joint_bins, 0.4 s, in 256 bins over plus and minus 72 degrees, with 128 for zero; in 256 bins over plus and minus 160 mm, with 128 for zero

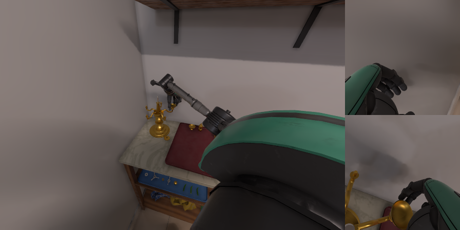R joints 48 49 -24 70 19 -95 67, 536 -552 205, -4 3 -100, 26 -96 -4, 60, tips 15 9 124, 24 85 126, 6 85 126, -10 41 65, -22 39 58. L joints -41 12 0 132 3 -55 6, 268 230 -13, -3 4 -100, -100 5 3, 39, tips 15 -20 124, 21 -74 125, 4 -74 126, -12 -75 122, -28 -76 109. Torso joints 377. Base. Head -46 34. Camera 71 -64 603, 57 -59 -57, -72 -70 1

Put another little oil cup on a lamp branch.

133 131 130 132 129 121 122 162 128 128 128 128 128 128 128 128 128 128 128 128 128 128 128 128 128 128 128 128 128 128 103 128 128 128 128 128 128 128 128 128 128 128 128 128 128 128 128 128 128 128 128 128
